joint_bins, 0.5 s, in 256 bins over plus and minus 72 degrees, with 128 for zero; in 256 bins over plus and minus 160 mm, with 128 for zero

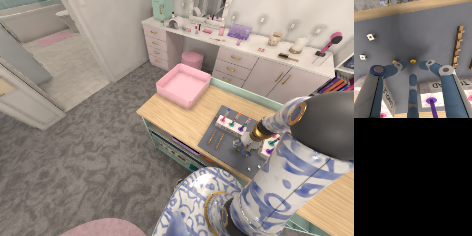R joints -24 20 -24 130 15 32 -63, 401 14 62, 1 0 -100, 62 78 0, 29, tips 0 -23 147, 19 12 146, -19 11 146. Torso joints 503. Base. Camera -1 190 715, 47 31 -83, 55 -83 0

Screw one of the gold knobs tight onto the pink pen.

131 133 131 128 132 123 125 51 128 128 128 128 128 128 128 128 128 128 128 128 128
